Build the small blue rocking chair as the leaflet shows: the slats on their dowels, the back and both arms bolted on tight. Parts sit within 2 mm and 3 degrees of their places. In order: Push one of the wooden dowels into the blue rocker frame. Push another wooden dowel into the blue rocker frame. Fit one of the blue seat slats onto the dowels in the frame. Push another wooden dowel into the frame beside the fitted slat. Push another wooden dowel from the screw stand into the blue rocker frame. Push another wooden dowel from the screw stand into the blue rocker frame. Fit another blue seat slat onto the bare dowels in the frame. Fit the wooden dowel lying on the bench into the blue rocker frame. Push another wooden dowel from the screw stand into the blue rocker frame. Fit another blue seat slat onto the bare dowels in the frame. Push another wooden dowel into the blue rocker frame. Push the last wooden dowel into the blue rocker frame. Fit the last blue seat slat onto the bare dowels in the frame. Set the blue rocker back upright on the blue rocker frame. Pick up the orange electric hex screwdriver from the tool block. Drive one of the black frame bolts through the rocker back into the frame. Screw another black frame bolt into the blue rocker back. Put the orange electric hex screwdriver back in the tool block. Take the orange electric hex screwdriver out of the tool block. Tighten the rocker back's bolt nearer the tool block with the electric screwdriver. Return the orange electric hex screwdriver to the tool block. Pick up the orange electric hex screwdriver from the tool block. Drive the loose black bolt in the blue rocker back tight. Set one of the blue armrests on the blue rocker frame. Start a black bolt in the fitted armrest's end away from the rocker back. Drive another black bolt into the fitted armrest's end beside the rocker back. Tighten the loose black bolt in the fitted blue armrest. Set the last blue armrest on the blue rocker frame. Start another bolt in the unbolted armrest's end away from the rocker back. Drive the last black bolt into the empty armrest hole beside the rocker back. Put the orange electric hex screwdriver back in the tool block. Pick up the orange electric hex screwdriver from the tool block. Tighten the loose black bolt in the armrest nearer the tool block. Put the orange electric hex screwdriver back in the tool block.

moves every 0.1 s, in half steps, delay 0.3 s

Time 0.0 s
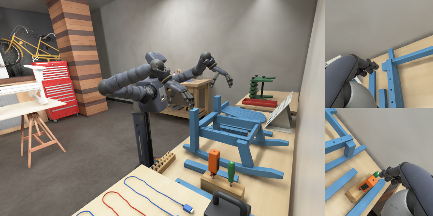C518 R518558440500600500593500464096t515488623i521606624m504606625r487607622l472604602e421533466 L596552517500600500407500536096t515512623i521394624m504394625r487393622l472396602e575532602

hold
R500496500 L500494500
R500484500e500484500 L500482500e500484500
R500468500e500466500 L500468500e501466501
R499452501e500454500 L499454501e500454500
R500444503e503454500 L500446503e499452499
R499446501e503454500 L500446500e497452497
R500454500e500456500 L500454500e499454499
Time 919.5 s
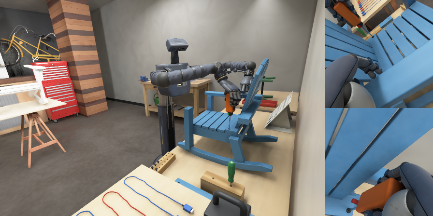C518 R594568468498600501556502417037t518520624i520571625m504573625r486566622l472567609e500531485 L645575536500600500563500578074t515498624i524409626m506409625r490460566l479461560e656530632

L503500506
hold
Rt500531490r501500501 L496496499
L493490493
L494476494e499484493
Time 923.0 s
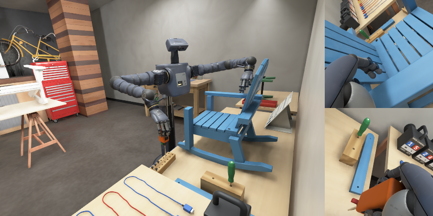C518 R489600446500600501560501420037t518520624i520571626m504573625r486567623l472567609e419534521 L645567537500600500563500578074t515498624i524409626m506409625r490460566l479461560e656526632

R497526500
Rr501500500
R501496501
hold
R499498501
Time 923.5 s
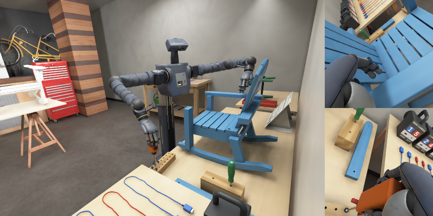C518 R479609443500600501560501420037t518520624i520571626m504573625r487567623l472567609e418534521 L645566537500600500563500578074t515498624i524409626m506409625r490460566l479461560e656526632

R503504503499500501500
R506508506499500504500
R506506506
R500504503
hold
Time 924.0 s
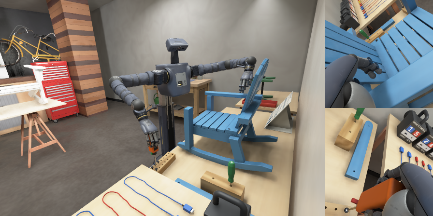C518 R479610444499600501560501420037t518520624i521571626m504573625r487567623l472567609e418534521 L645566537500600500563500578074t515498624i524409626m506409625r490460566l479461560e656526632

hold
hold
R503498500
hold
R501500499
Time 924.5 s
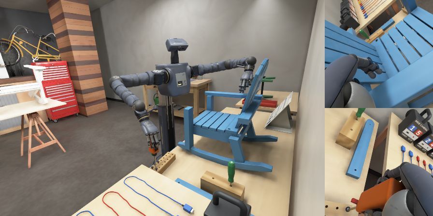C518 R479611444498600501560502420037t518520624i521571626m504573625r487567623l472567609e418534521 L645566537500600500563500578074t515498624i524409626m506409625r490460566l479461560e656526632

R500502497
R500506500t501530491i499484496r500498500
R501508501
R500508503
R499510501r500501500
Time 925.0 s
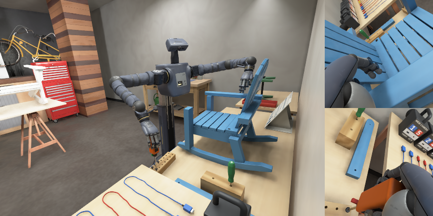C518 R480612444498600501560502420037t518520624i520571626m504573625r487567623l472567609e419534520 L645566537500600500563500578074t515498624i524409626m506409625r490460566l479461560e656526632

hold
Rt500531490
hold
hold
Rt500532490i500483496m501485495r500499500
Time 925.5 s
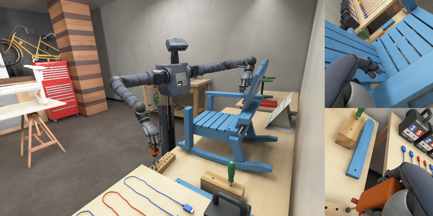C518 R480613444498600500560501420037t519520624i520571626m504573625r487567623l472567609e419534520 L645566537500600499563500578074t515498624i524409626m506409625r490460566l479461560e656526632

hold
hold
Ri500483495r500501500
R499498501
R499474501
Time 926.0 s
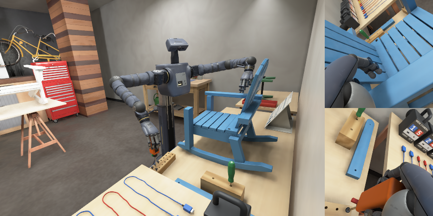C518 R480613444498600500560501420037t519520624i520571626m505573625r486567623l472567609e419534520 L645566537500600499563500578074t515498624i524409626m506409625r490460566l479461560e656526632

R500450500r500499500
R500430500
R506426506500498500500
R523428517500492500500r500501500
R541432530500484500500
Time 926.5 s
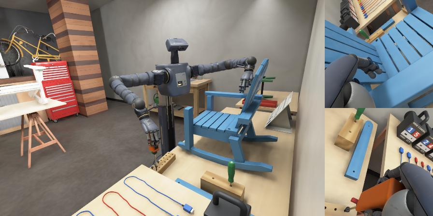C518 R480605444498600501560502420037t519520624i520571625m505573625r486567623l472567609e418534522 L645566537500600500563500578074t515498624i524409626m506409625r490460566l479461560e656526632

R562436542500474500500
R575438552500470500500r501499500
R579438556500468500500
R579438556500468500500
R581438555500468500500
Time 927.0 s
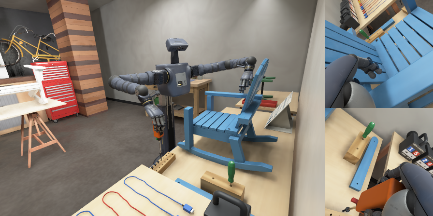C518 R492587452498600500572502431037t519520624i520571625m505573625r486567623l472567609e417533523 L645566537500600500563500578074t515498624i524409626m506409625r490460566l479461560e656526632

R581440555501468499500
R578440555501466499500
R578440555500468500500
R579438556500468500500
R579438556500468500500
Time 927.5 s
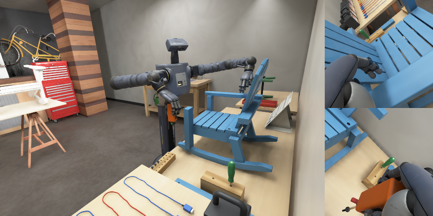C518 R513572467498600500590502456037t519520624i520571625m505573625r487567623l472567609e423534515 L645566537500600500563500578074t515498624i524409626m507409625r490460566l479461560e656526632

R579438556500468500500e559492446
R579440556500468500500e566484448
R578440558500470500500
R576442559500472500500
R575444564501474499500
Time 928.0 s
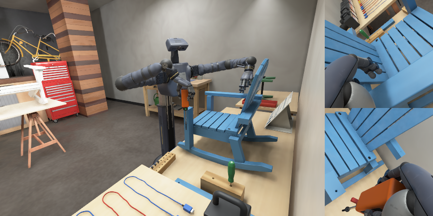C518 R534556482498600498599502484037t519520624i520571625m505573625r487567623l472567609e437533501 L645566537500600500563500578074t515498624i524409626m506409625r490460566l479461560e656525632

R572446569501476499500
R569448575500482500500e582466469
R565452579500486500500e581462476
R562456585500490500500e578462482
R558460589501494499500e576458489
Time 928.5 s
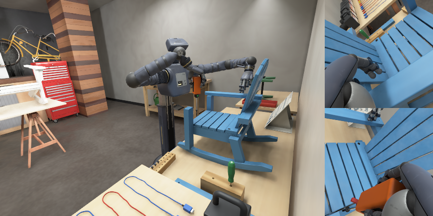C518 R553542499498600498600502506037t519520624i520571625m505573625r487567623l472567609e459526490 L645566537500600500563500578074t515498624i524409626m506409625r490460566l479461560e656526632

R555464592
R552464595
R552464595
R552464595
R552466595t499532490e585444523
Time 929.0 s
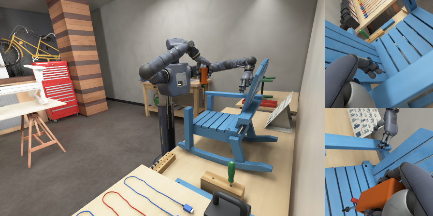C518 R569532522498600499599502511037t519520624i520571625m505573625r487567623l472567609e480515487 L645566537500600500563500578074t515498624i524409626m506409625r490460566l479461560e656526632

R552466595e583440532
R551466593e582442539
R551466593
R552464595
R551466593
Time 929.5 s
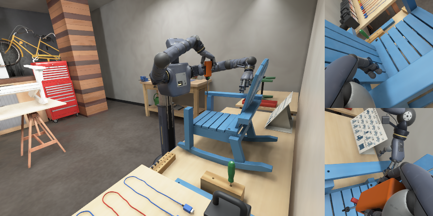C518 R583523547498600499599502511037t519520624i520571625m505573625r487567623l472567609e503500494 L645567537500600500563500578074t515498624i524409626m506409625r490460566l479461560e656526632

R550468589
R543478576e555464558
R526504548
R509522520
R500518503500498500500
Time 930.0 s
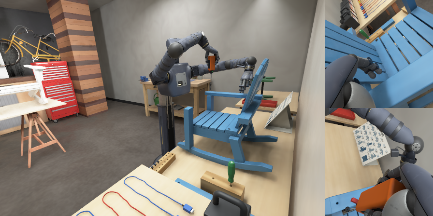C518 R597516571498600498599502511037t519520624i520571625m505573625r487567623l472567609e523489509 L645567537500600500563500578074t515498624i524409626m506409625r490460566l479461560e656526632

hold
R499498499
R499498501
R497500503
R496510504499500499500
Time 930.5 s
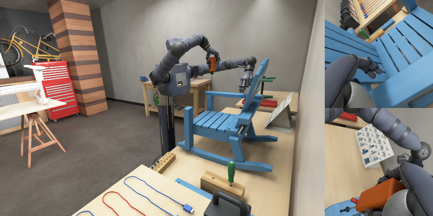C518 R598519573498600498599502512037t519520624i520571625m505573625r487567623l472567609e525489510 L645566537500600500563500578074t515498624i524409626m506409625r490460566l479461560e656526632

R494516506497500497500
R496512504
R500504503
hold
hold
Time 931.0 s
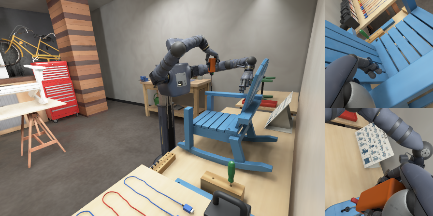C518 R597522575499600497599501512037t519520624i520571625m505573625r487567623l472567609e525489510 L645566537500600500563500578074t515498624i524409626m506409625r490460566l479461560e656526632

hold
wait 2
R496498499
hold
R496496499
hold
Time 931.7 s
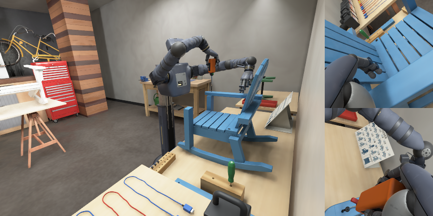C518 R597522575499600497599501512037t519520624i520571625m505573625r487567623l472567609e525489509 L645566537500600500563500578074t515498624i524409626m506409625r490460566l479461560e656526632

hold
hold
R501500501
R501502501
R500504500
R500504500
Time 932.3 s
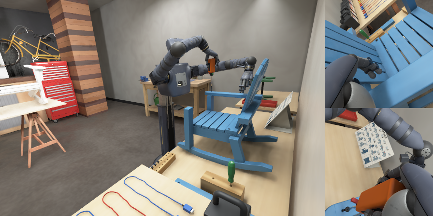C518 R597522574499600497599501512037t519520624i520571625m505573625r487567623l472567609e525489509 L645566537500600500563500578074t515498624i524409626m506409625r490460566l479461560e656526632

R500506500
R499506501
R497504500
hold
hold
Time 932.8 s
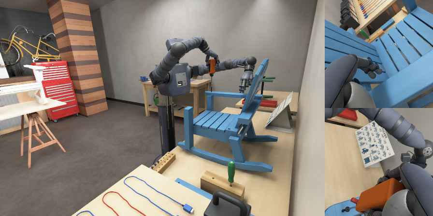C518 R597524574499600497599501512037t519520624i520571625m505573625r487567623l472567609e525490509 L645566537500600500563500578074t515498624i524409626m506409625r490460566l479461560e656526632

hold
R500506503
R501516507
R501520507
R503518506
R501518504
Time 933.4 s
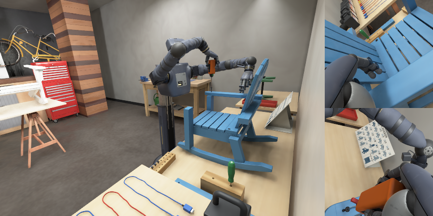C518 R597525575499600497599501512037t519520624i520571625m505573625r487567623l472567609e526491509 L645566537500600500563500578074t515498624i524409626m506409625r490460566l479461560e656526632

R499518501
R497516500
R499518499
hold
R503518497t500534489m500484495r500499499
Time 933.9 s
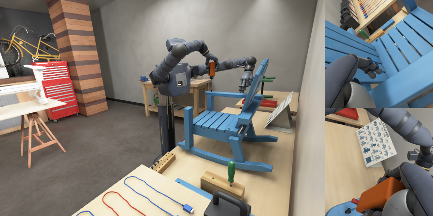C518 R598529576500600497599500512037t518520624i520571625m505573625r487567623l472567609e527492508 L645566537500600499563500578074t515498624i524409626m506409625r490460566l479461560e656526632

R503520497i500481495m500487497r501498498
Rt501534489r501497498
Rr501494498
hold
R501512496
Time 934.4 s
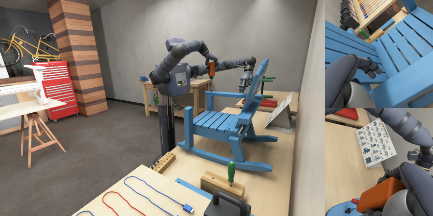C518 R598529576500600497599500512037t518520624i520571625m504573625r487566622l472567609e527492508 L645566537500600499563500578074t515498624i524409626m506409625r490460566l479461560e656526632

R500506497
R500506497
hold
hold
Rt500533490i500482495r501497499
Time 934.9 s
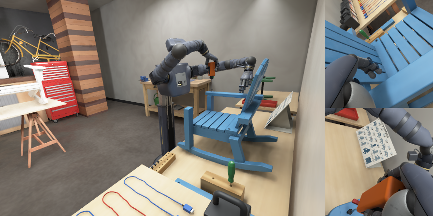C518 R598529576500600497599501512037t519520624i520571625m504573625r487564622l472567609e527492509 L645566537500600500563500578074t515498624i524409626m506409625r490460566l479461560e656526632

hold
hold
R500498497t499532490m500488497
R499488499e496490504
R500478500e494486506
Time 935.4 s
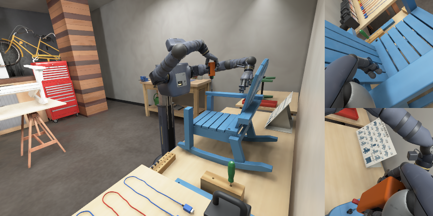C518 R598529576500600497599501512037t519520624i520571625m504573625r487564621l472567609e527492509 L645566537500600499563500578074t515498624i524409626m506409625r490460566l479461560e656526632

R499470501t499531491i500483496
R499470501
R499472499t499530491
R501472493r500498499
R504472487t499529492i500484496m500488497
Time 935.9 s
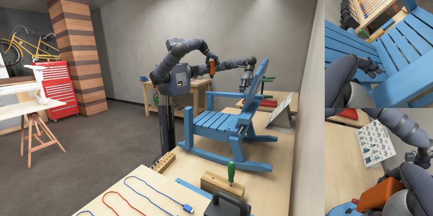C518 R598525576499600497599501512037t519520624i521571625m504573626r487564622l472567609e526490510 L645566537500600500563500578074t515498624i524409626m506409625r490460566l479461560e656526632

R504480487t499528492
hold
Rt499527493i499485496
R499498501m500489497
Rt499526493
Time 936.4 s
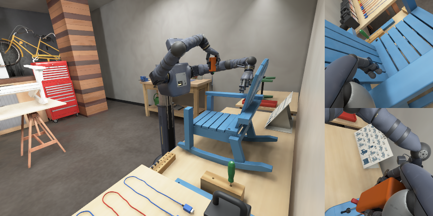C518 R599519574499600497599501512037t518520624i521571626m504573626r487564621l472567609e525489510 L645566537500600500563500578074t515498624i524409626m506409625r490460566l479461560e656526632

L496486501
L492468506
Rt499528492 L470468521
L445484538
L432498548
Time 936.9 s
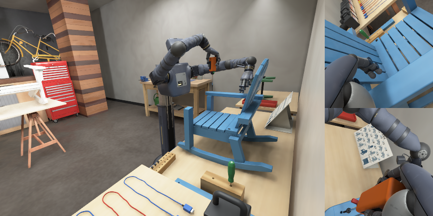C518 R599519574499600497599501512037t518520624i520571626m504573626r487564621l472567609e525489510 L644565537500600500563500578074t515498624i524409626m506409625r490460566l479461560e655525632

L432504548500498500500e499496547
Ri500484496m501488496 L452516534e499498533
L476528516
L492526503
L499514499
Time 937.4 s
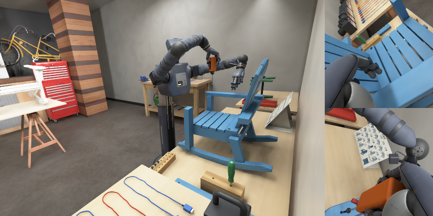C518 R599519574499600497599501512037t518520624i520571626m504573626r487564621l472567609e525489510 L630562547501600499562500578074t515498624i524409626m507409625r490460566l479461560e655524643

hold
hold
L500516503
L501534501
L501542501
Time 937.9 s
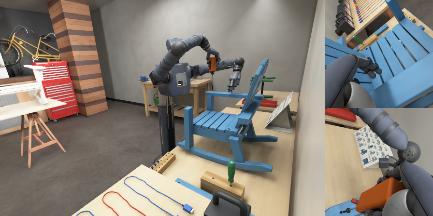C518 R599519574499600497599501512037t518520624i520571626m504573626r487564621l472567609e525489510 L629567548500600500562500578074t515498624i524409626m506409625r490460566l479461560e656525643

L500538500
L499524501
L499508501
L500498500500500500500
hold
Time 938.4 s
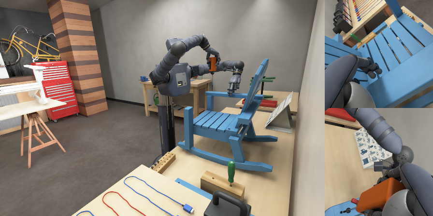C518 R599519574499600497599501512037t518520624i520571626m504573626r487564621l472567609e525489510 L629575548500600500562500578074t515498624i524409626m506409625r490460566l479461560e656529644

Lt500495500i500503500m500504500
Lt500494500m500505500
Lt500494500i500504500m500505500
Lt500495500i500504500m500505500
Lt500495500i500504500m500505500
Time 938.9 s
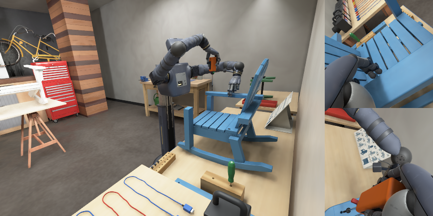C518 R599519574499600497599501512037t518520624i520571626m504573626r487564621l472567609e525489510 L629575548500600500562500579070t515496624i524410626m506411625r490460566l479461560e656529644

Lt500495500i500504500m500505500
Lt500496500i500504500m500505500
Lt500496500i500504500m500500499
L499500501t500496500i500505500m500499500
Lt500501500
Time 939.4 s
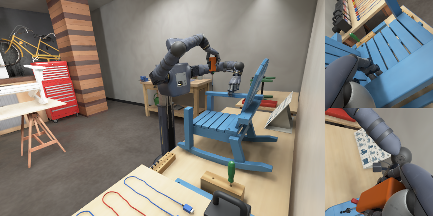C518 R599519574499600497599501512037t518520624i520571626m504573626r487564621l472567609e525489510 L629575548500600500562500578056t515488624i524416626m506418626r490460566l479461560e656529644

Lt500495500i500502500m500504500
Lt501485498i499507499m500509498r500500498l500500498
Lt502475495i499511498m499513497r500500497l501500497
Lt502474495i499512498m499512497
Lt502473494i499514498m499514497r500500497l501499497
Lm500514497r500500497
Ll500500498
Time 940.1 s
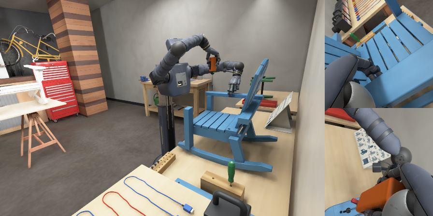C518 R599519574499600497599501512037t518520624i520571626m504573626r487564621l472567609e525489510 L629575549500600500562500578051t515485624i524419625m506419625r490460563l479461557e656529644

Lr500500497l500500498
Rt500528492r501499500
Lr500499497l500499498
L496496504
L492496506
L492498506r499499498l500499498
L493502504
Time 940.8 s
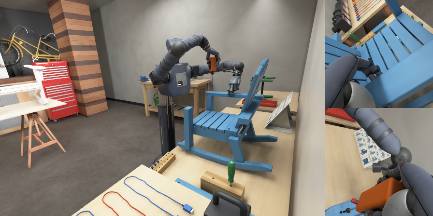C518 R599519574499600497599501512037t518520624i520571626m504573626r487564622l472567609e525489510 L629575549500600500562500578050t515485624i524419625m507419625r491460558l479460553e656529644

hold
Lr500498499
hold
hold
Lt501481497i499510499m499511498
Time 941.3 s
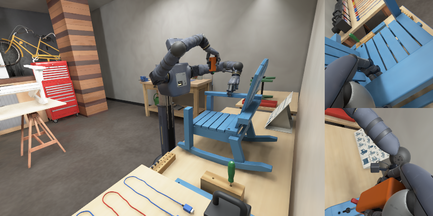C518 R599519574499600497599501512037t518520624i520571626m504573626r487564622l472567609e525489510 L628575550500600500562500579050t515485624i524419625m507419625r490458556l478459551e656529645

Lt501486498i499507500m500508499
Lt500490499i499506500m500506499
Lt500492500i500505500m500505500
Lt500494500i500504500m500504500r500500501l500500501
Lt500495500i500503500r500500502
Li500502500m500503500r500501503l501501502
Lt500496500m500502500r500501503l501501503
Lt500497500i500501500l500500501
Lt500499500m500501500r500500499
Lt500501500i500499500m500499500l500500498
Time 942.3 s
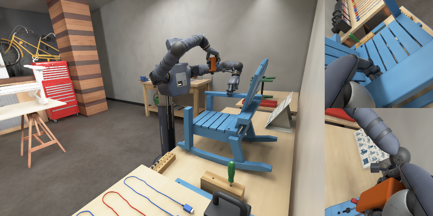C518 R598519574499600497599501512037t518520624i520571626m504573626r487564622l472567609e525489510 L627575550500600500562500579053t515487625i524419626m507419626r490458559l479459553e656529645

Lt500502500i500498500m500498500l500500499
Lt500503500i500496500m500496500r500499499l500500499
Lt500504500i500495500m500495500
Lt500509500i500492500m500492500r500500502l501501502
Ll501502503
Lr500503504l501501505
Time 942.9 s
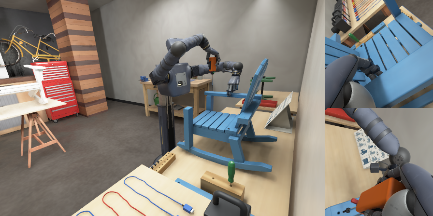C518 R599519574499600497599501512037t518520624i520571626m504573626r487564622l472567609e525489510 L628575550500600500562500578060t515490625i524415626m507415626r490457557l478459552e656529645

Lr500502504l500501504
Rm500487496r501500500 Lr500502504l500500503
Lr500500502
L499496501r500500502l501500502
L499480501r500500502
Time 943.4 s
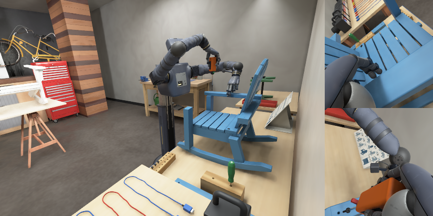C518 R599519574499600497599501512037t518520624i520571626m504573626r487564622l472567609e525489510 L628575550500600500562500579074t515498625i524409626m507409626r490460563l478461557e656529645

L500464500e499482501
L500458500l500500501e497476497
L497464500e499484499
L499478499
L500492500
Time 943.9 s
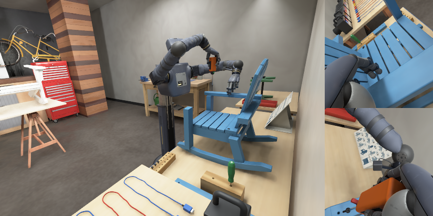C518 R599519574499600497599501512037t518520624i520571626m504573626r488565622l472567609e525489510 L628569550500600500562500578074t515498625i524409626m507409626r490460565l479461559e656526645

hold
hold
R496478501503502500500
R493466504
R493486504503500497500
